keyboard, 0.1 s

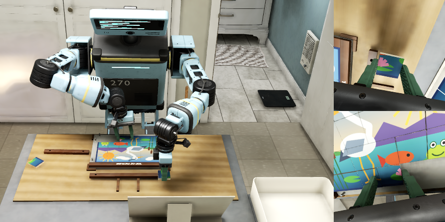R -144 1131 1549, 16 99 1, -99 16 -5, 52. L 32 1102 1275, 0 100 0, 5 0 -100, 47. Base. Camera 1173, 2 54 84, 100 -4 0

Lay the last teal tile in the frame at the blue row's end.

R> a3 r5 s1 x1 L> a12 r2 w14 e5 x4
